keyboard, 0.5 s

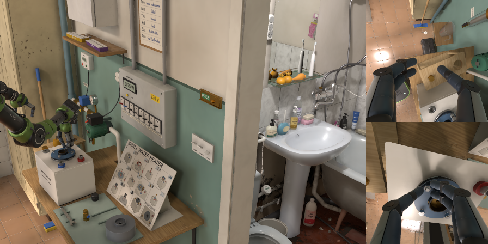R -607 971 1907, 2 100 -1, 82 -2 -56, 13, tips 0 -15 145, 12 15 147, -12 14 146. L -867 886 2090, 11 94 33, 91 -22 35, 42, tips 0 30 146, 12 -28 146, -12 -29 147. Base. Camera 1207, 0 40 92, 100 -1 0

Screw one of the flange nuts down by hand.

R> a1 f3 q22 x11 thumb 0 1 0 index 0 -8 -1 middle 0 -3 0
